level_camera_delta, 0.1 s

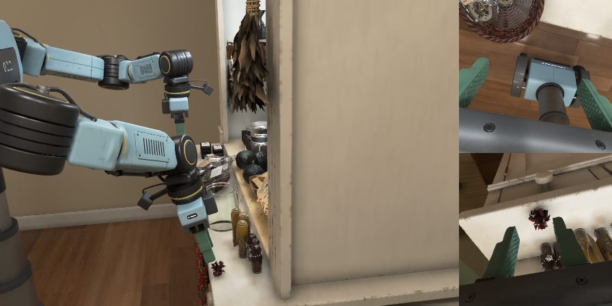R -61 444 756, 25 97 4, -13 -1 99, 40. L -147 328 1155, -1 100 0, 13 0 -99, 102. Camera 485, -1 31 95, 100 4 0

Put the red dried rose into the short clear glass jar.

R505509503500500500497 L500500500
